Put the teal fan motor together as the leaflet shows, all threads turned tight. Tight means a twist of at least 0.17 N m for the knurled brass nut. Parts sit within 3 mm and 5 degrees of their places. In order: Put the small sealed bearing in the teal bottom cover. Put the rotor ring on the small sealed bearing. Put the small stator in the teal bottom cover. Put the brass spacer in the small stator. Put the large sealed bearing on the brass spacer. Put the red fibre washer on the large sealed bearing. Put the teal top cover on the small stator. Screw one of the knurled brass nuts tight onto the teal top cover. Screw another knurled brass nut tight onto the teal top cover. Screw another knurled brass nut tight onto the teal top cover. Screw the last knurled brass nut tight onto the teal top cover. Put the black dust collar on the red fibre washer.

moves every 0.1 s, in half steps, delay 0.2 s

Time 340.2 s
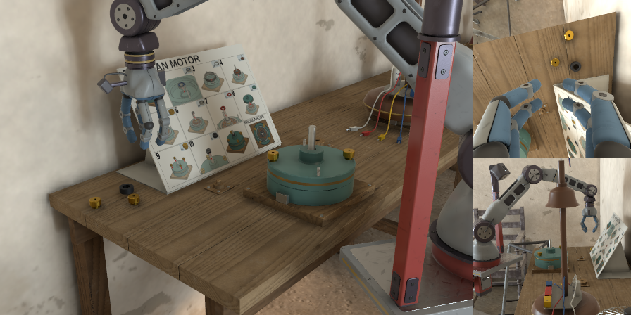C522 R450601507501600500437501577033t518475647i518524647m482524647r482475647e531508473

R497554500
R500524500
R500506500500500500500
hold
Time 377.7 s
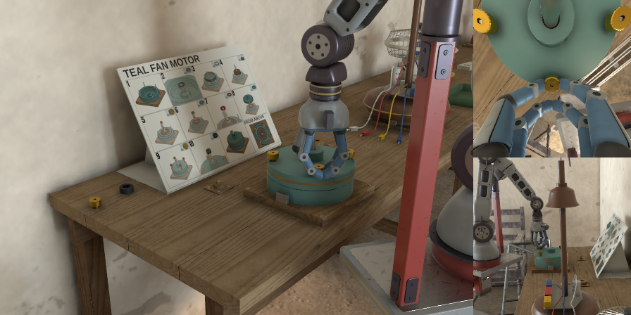C522 R540609488500600500600500500016t519484646i518516646m482505642r482495642e590476452

R492498503500542500500
R494498503500524500500
hold
R499498501501502501500
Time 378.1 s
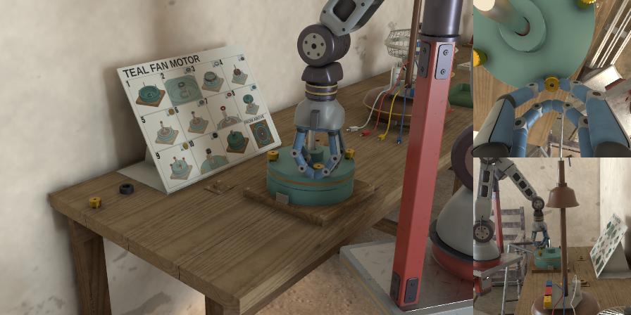C522 R538609488500600499592500462016t519484646i518516646m482505642r482495642e589476452

hold
hold
R501498501500490500500t500525487i499464480m500474484r500526484
R501498501500482500500t500509497i500486496m500490496r500510496
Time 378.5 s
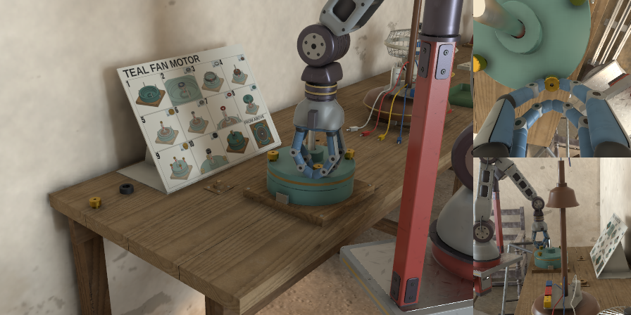C522 R538609488500600500591500458016t519484646i518516646m482505642r482495642e589476452

R503498500501474499500t500499500i500500501m500499500r500501500
R504498501503462500500i500500499m500500499r500500499
R510498501501432501500t500499500i500500499m500500499r500500499
R514496500500406500500i500499499m500500499r500500499
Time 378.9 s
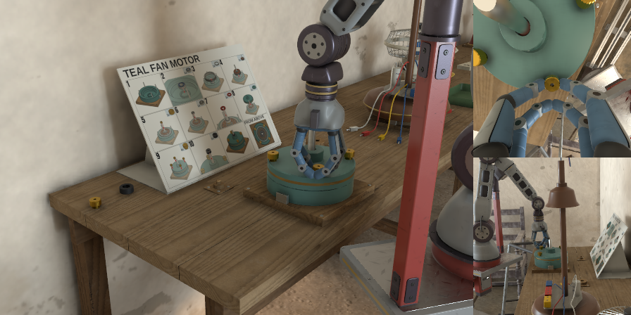C522 R538609488500600500595500467018t519483647i518518647m482506643r482494643e589476452

R516496501500392500500t500497500i500501500m500502500r500498500
R514496505501390499500t500495499i500503499m500508501r500491501
R514498508501390499500i500504499m500511502r500489502
R513500512500390500500t500498500i500502500m500511503r500489503
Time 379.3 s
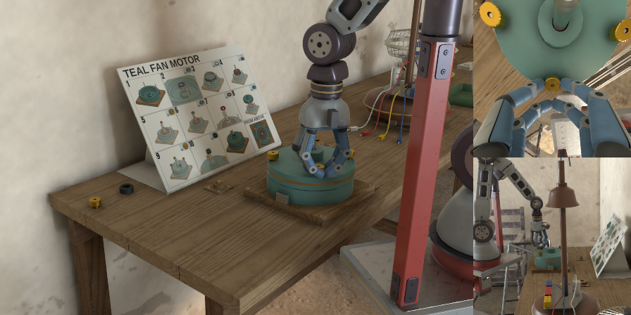C522 R541608488500600500596500528023t519481647i518520647m482508643r482492643e591475451

R512500514500390500500m500508502r500493502
R508500515501392499500t499501500i500499500r500496501
R505500515501392499500m500503501r500497501
R499500516500390500500
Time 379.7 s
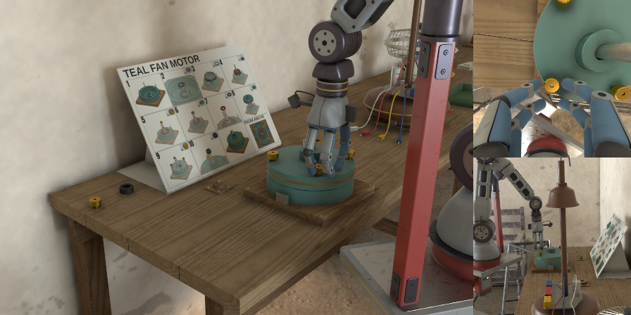C522 R543608491500600500547500588030t519477646i518523647m482519646r482481646e593475451

R496500516500390500500
R493500516501390499500
R492500514501390499500
R489500512500398500500
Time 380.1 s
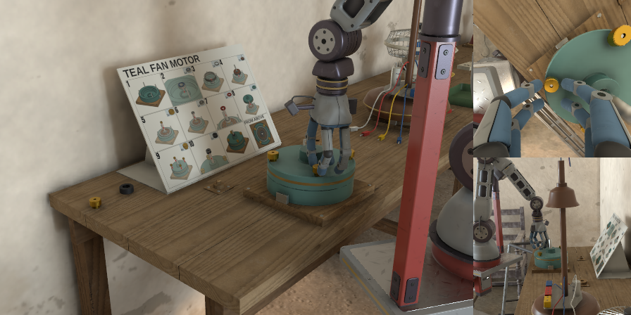C522 R543608494500600500470500595028t518478646i518522646m482522647r482478647e591475452

R493500507500436500500
R497500503500476500500
hold
hold
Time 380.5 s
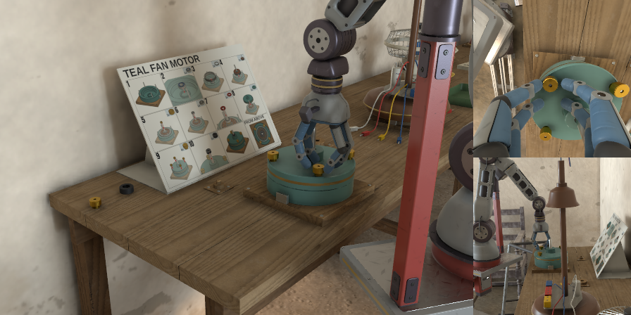C522 R542608497500600500417500556028t518478646i518522646m482522647r482478647e590476454

R501504499500506500500i500499500m500498500r500502500
R504506498500512500500t500504500i500495500m500495500r500505500
R504504498500516500500t500508500i500492500m500491500r500509500
R504502498500520500500t500510500i500489500m500495500r500505500
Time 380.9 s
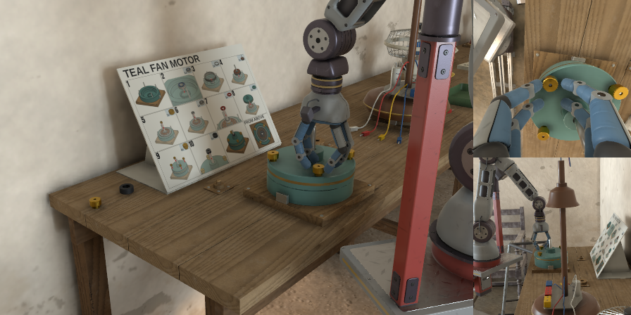C522 R542609496500600500417500556028t518478646i518522646m482521647r482479647e589476455

R506500497500540500500t500498500i500501500m500495500r500505500
R507500493500564500500t500506497i500491496m500492497r500508497
R507502493500572500500t500519491i500473487m500475488r500525488
R505502491500566500500t501531485i500459476m500463476r500537476
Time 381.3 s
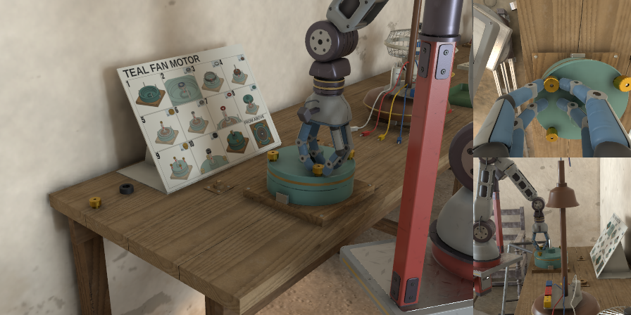C522 R543609496500600500428500569021t518481648i518518648m482515647r482485647e590476454

R504500490500562500500t501533482i500456471m500466475r500534475
R503498491500562500500
R503498491500562500500t500532482
R500500492500564500500
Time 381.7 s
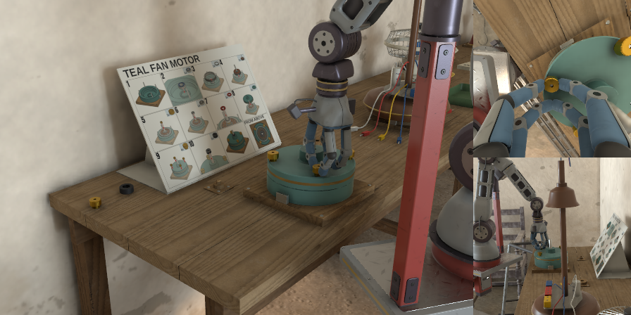C522 R544609494500600500470500595016t518484646i518516646m482505643r482495643e591476453

R498500490499564501500
R498498490499562501500
R497498492500562500500
R497500492500562500500
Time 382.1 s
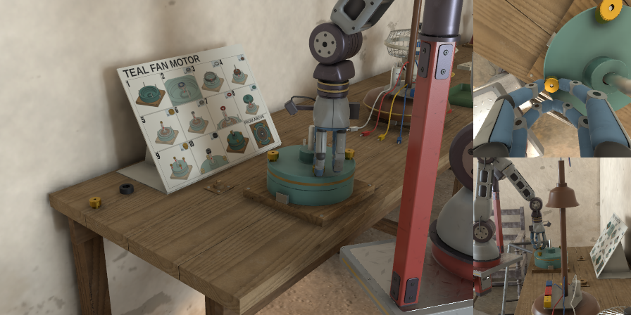C522 R544609492500600500516500599016t518484646i518516646m482505643r482495643e592475452

R496500493501562501500
R494500492501564501500
R493498493500564500500
R494498495499562501500
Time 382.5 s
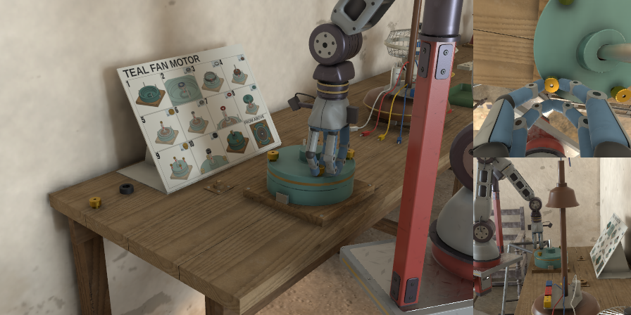C522 R544609490500600500557500582016t518484646i518516646m482505643r482495643e592475451

R493500496499562501500
R493500496500562500500
R491498497500562500500
R490500499500564500500
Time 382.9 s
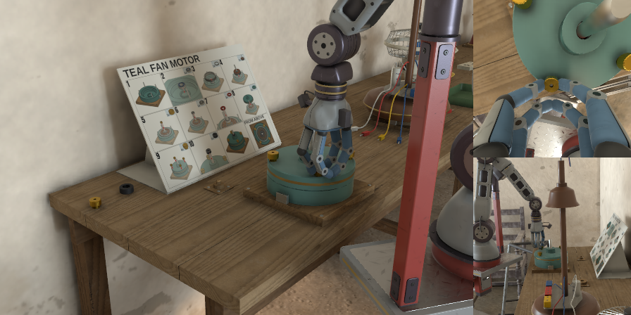C522 R542609489500600500588500548016t518484646i518516646m482505643r482495643e592475451

R490500499500564500500
R492498500500562500500
R490500502500562500500
R490500502500560500500
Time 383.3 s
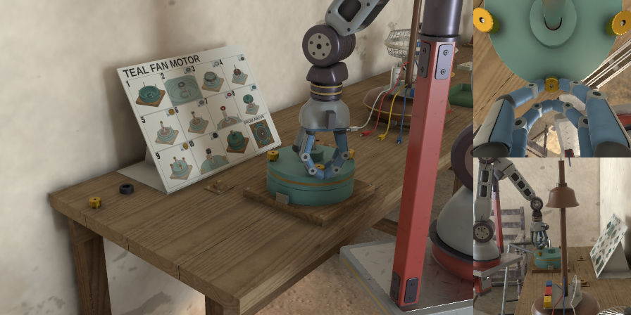C522 R540609488500600500600500504016t518484646i518516646m482505643r482495643e590475452

R493498502500546500500
R496500502500528500500
R499500501500512500500
hold
